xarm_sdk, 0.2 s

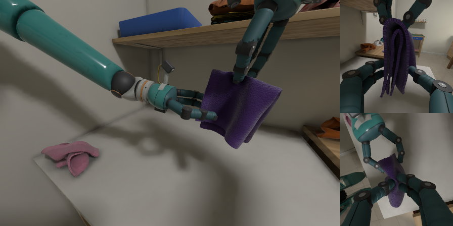R 454 16 1052, 1 21 -98, 94 -35 -6, 3, tips 0 -11 145, 12 9 147, -12 11 147. L 447 63 974, 12 -98 -18, -99 -12 0, 45, tips 0 32 145, 12 -30 147, -12 -30 146. Base. Head 26 24. Camera 191 40 1073, 82 40 -41, 43 -90 0
right.set_servo_cartesian([453.5, 15.9, 1052.0, -176.3, -11.5, 69.0])
right.set_gripper_position(22)
right.move_thumb(0.0, -10.5, 144.7)
right.move_index(11.5, 8.6, 146.7)
right.move_middle(-11.5, 11.2, 147.2)
left.set_servo_cartesian([447.0, 63.1, 974.5, 178.4, -79.8, -81.7])
left.set_gripper_position(305)
left.move_thumb(0.0, 32.0, 145.4)
left.move_index(11.5, -30.3, 146.7)
left.move_middle(-11.5, -30.2, 146.4)
base.move(0.0, 0.0, 0.0)
head.move(25.8, 24.1)

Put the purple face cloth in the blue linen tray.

right.set_servo_cartesian([453.5, 15.9, 1052.1, -176.3, -11.5, 69.0])
right.set_gripper_position(0)
right.move_thumb(0.0, -4.4, 142.3)
right.move_index(11.5, 3.1, 144.4)
right.move_middle(-11.5, 3.5, 144.0)
left.set_gripper_position(246)
left.move_thumb(0.0, 27.0, 145.4)
left.move_index(11.5, -25.3, 146.7)
left.move_middle(-11.5, -25.2, 146.4)
